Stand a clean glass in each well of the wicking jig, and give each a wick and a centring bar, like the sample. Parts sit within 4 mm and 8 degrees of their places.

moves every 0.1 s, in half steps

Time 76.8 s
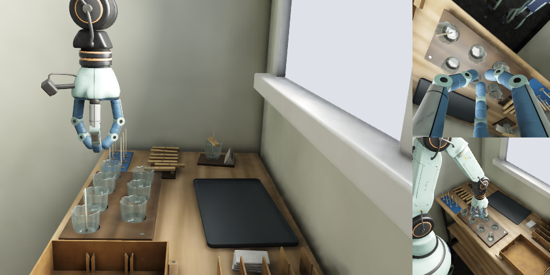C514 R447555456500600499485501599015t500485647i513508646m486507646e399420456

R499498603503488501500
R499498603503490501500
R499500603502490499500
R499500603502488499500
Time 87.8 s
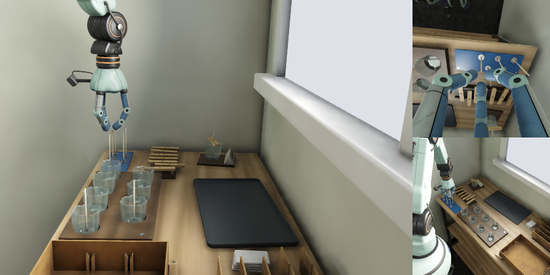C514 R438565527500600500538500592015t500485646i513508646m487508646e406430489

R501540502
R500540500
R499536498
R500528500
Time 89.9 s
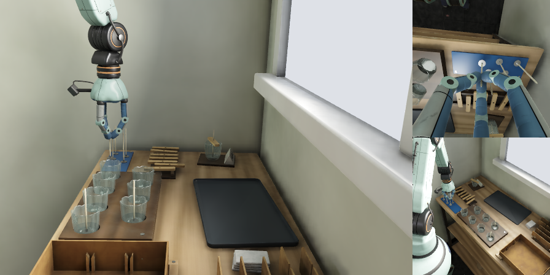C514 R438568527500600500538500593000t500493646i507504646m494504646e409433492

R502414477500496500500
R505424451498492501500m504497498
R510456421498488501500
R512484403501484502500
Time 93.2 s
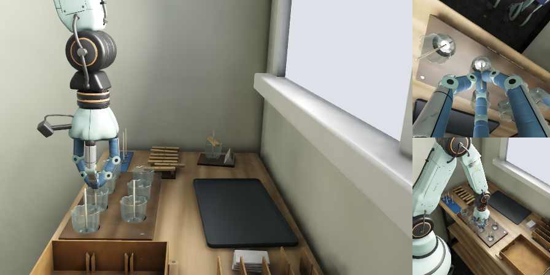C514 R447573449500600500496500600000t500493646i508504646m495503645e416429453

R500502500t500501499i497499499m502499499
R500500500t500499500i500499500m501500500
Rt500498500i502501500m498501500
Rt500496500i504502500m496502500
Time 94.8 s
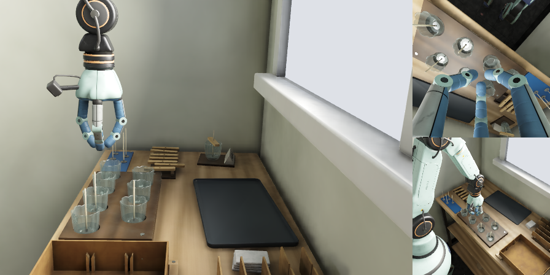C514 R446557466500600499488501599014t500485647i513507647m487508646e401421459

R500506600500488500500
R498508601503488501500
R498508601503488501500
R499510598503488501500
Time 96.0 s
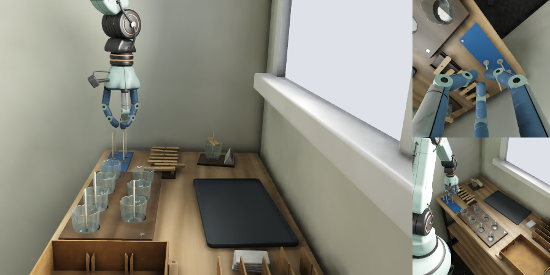C514 R446562529500600499463501593014t500485647i513507647m487508646e408431489

R500504545502494499500
R500502522
hold
R500500500
hold
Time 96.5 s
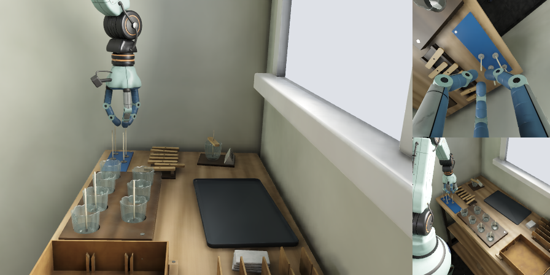C514 R446563534500600500462500592014t500485647i513507647m487508646e409433492

R500502500
R499516498
R499530498
R500538500
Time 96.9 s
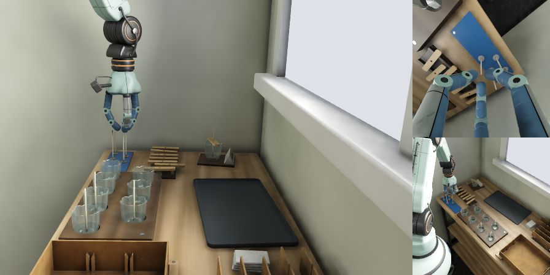C514 R446567533500600500462500592014t500485647i513507647m487508646e410435493

R500540500
R500536500
R500528500
R500516500
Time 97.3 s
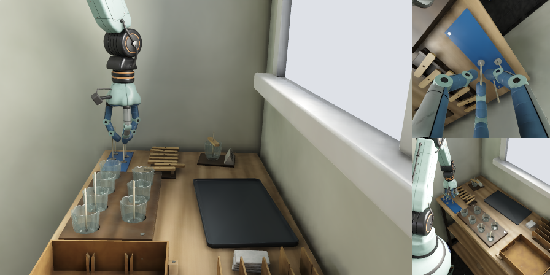C514 R446574534500600500462500592014t500485647i513507647m487508646e414439497

hold
hold
Rt500505500i495498500m504498500
hold
Rt500505500i495498500m504498500
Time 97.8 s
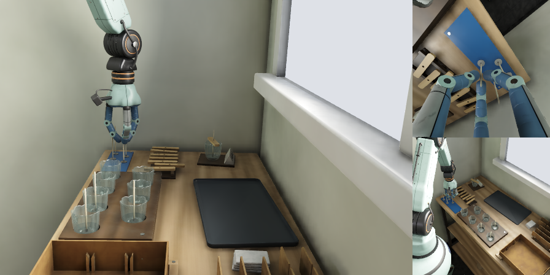C514 R446574533500600500462500592007t500489647i510506647m490506647e414439497

Rt500505500i495497500m505497500
Rt500505500i495497500
Rt500505500i495497500m505497500
Rt500502499i497498498m502499499
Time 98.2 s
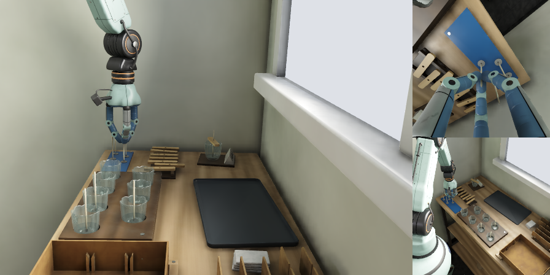C514 R446574534500600500462500592000t500493648i507504648m493504648e414439497

Rt500504497i494496495m505497496
R500496500
R502474499i495496497
R501446497
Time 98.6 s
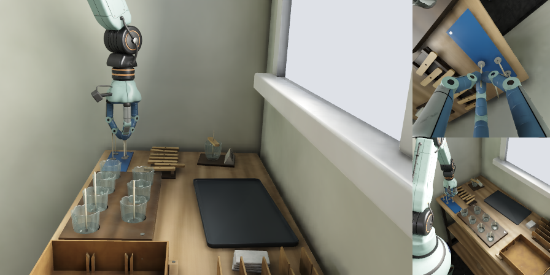C514 R446570533500600500462500592000t500493646i506504647m493504646e413438496

R504424485500502500500
R508414467500504500500
R516426441500508500500
R523450420498512501500i494497497
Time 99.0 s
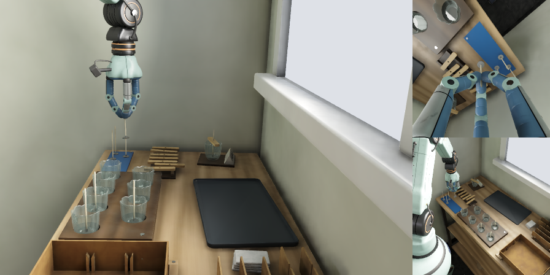C514 R448554524501600500466500594000t500493646i506504647m493504646e406428485

R528482406499512503500
R529500401499514503500
R530508398500514500500
R528510402499514498500
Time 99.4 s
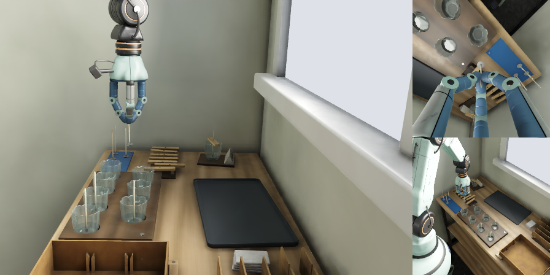C514 R455554503500600501475499597000t500493646i506504647m493504646e406425475

R528510399497514499500
R528512399497514499500
R528512399498514501500i495496497
R529510401498514501500
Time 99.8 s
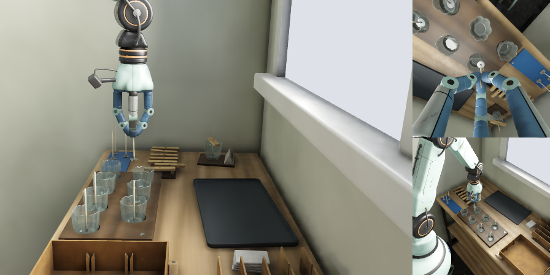C514 R461556481499600500486499599000t500493646i506504647m493504646e408425467

R528510404499514498500
R526510412499512498500
R519508430497510499500
R515504453498508501500
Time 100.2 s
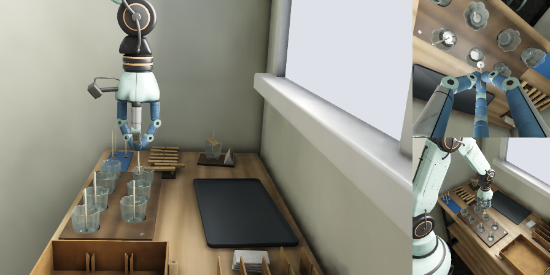C514 R466558463500600500494500600000t500493646i506504647m493504646e412427460

R507502474
hold
hold
R501500502499500498500
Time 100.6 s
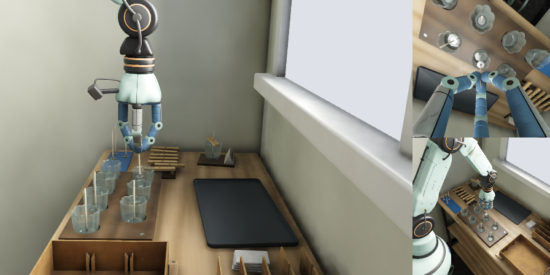C514 R466558461500600500495500600000t500493646i506504647m493504646e412427459

hold
hold
R497520499
R494542496
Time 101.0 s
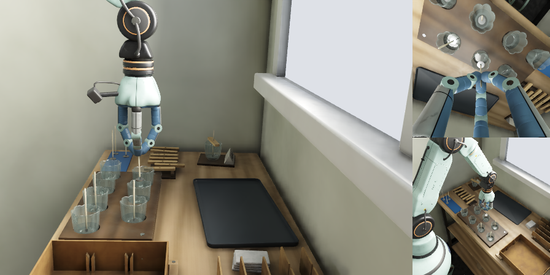C514 R466561461500600500495500600000t500493646i506504647m493504646e413428459

R496554497
R500552500
R500542500
R500528500
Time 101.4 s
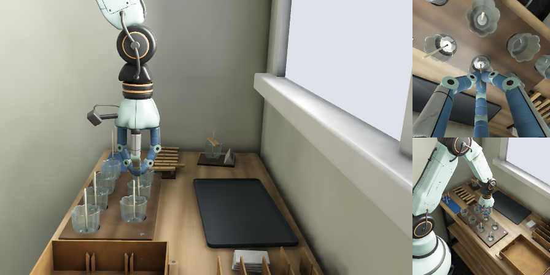C514 R466571461500600500495500600000t500493646i506504647m493504646e421433459

R502520499
R504518500
Ri495495496m504498498
hold
hold
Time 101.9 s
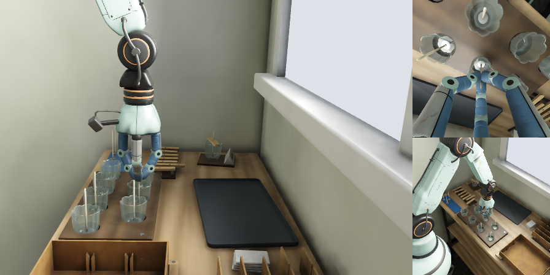C514 R466573461500600500495500600000t500493646i506503646m493504646e423435459

R500504500t500503499i496497498m503498499
R500500500t500501500i498499500m501499500
Rt500499500i501501500m499501500
Rt500497500i503502500m497502500
Rt500495500i504502500m496503500
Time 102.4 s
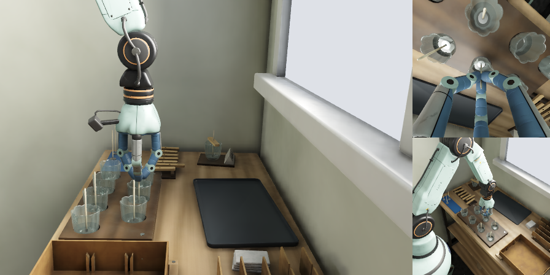C514 R466573461500600500495500600002t500491646i507504646m492505646e423435459

Rt500492500i507504500m493504500
Rt500495500i505503500m496502500
Rt500497500
R500496500
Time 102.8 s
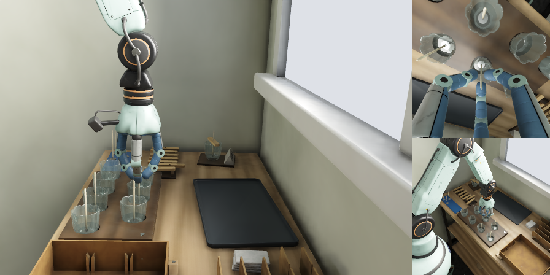C514 R466573461500600500495500600014t500485647i513507646m487508646e423435459

R499476503
R498450505
R492430520500502500500m500500501
R485422537500506500500
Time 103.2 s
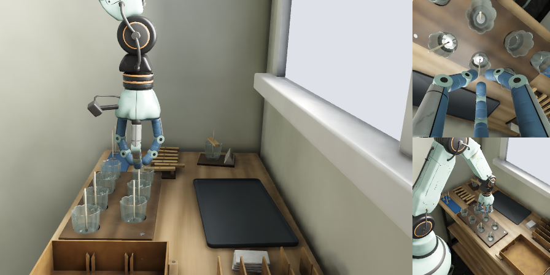C514 R465564463500600500496500600015t500485647i513508646m487508646e416429460

R476440561500510500500
R470466579501514502500
R469490591501514502500
R467506592501514502500
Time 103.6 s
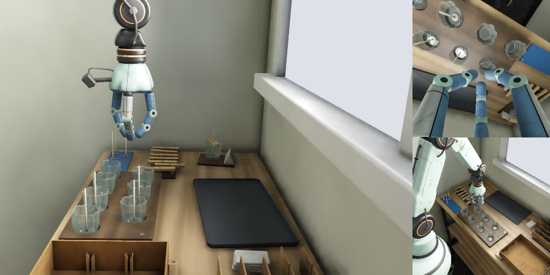C514 R460555479500600500505500600015t500485647i514508646m487508647e407424465

R465512593500516500500
R465512593500516500500
R464512594501514502500
R464512594503514501500
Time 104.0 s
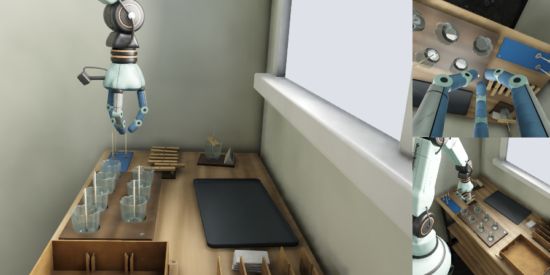C514 R452558499500600499516501599015t500485647i514508646m487508647e407425474

R465512593503516501500
R465512593503516501500
R467512592500514500500
R466512590500514500500
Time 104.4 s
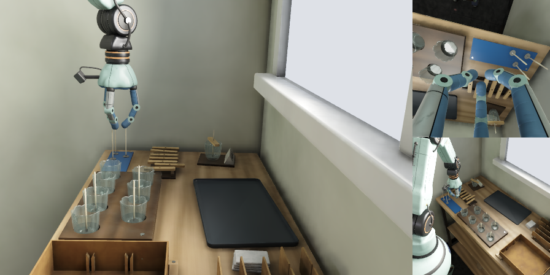C514 R445560519500600499527501596015t500485647i514508646m487508647e406428484

R468512589503514501500
R470510579503514501500
R477508562502510499500
R483506542502506499500
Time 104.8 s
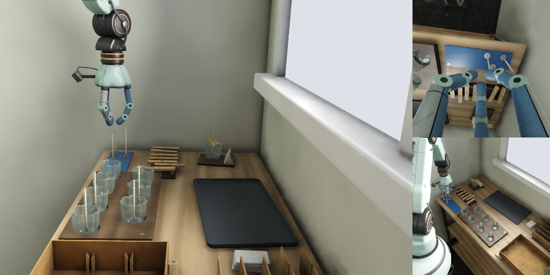C514 R438562536500600499536500593015t500485647i514508646m487508647e405432493

R493504521501504502500
R499500507
hold
hold
